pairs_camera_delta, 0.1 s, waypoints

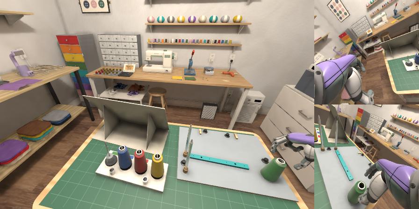R 487 200 474, -16 86 48, -35 -50 79, 59, tips 15 10 125, 24 84 126, 7 84 126, -10 40 66. L -472 25 183, 0 84 54, 20 53 -83, 40, tips 15 -9 116, 15 -84 116, 7 -43 74, -10 -40 66. Base. Camera 561, 0 -84 -54

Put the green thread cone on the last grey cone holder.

R: position x=-6 y=+22 z=+12 rotation rx=-0.1 ry=+0.0 rz=+0.2 grip=-1 thumb thumb_x=+0 thumb_y=+1 thumb_z=+0 index index_x=+0 index_y=+0 index_z=+0 middle middle_x=+0 middle_y=-1 middle_z=+0 ring ring_x=+0 ring_y=+1 ring_z=+0 | L: position x=+0 y=+0 z=-1 rotation rx=-0.1 ry=-0.1 rz=-0.4 grip=-1 thumb thumb_x=+0 thumb_y=+0 thumb_z=-1 index index_x=+0 index_y=+0 index_z=+0 middle middle_x=+0 middle_y=+0 middle_z=+0 ring ring_x=+0 ring_y=+0 ring_z=-1 | base forward=+0 left=+0 turn_left=+0.0
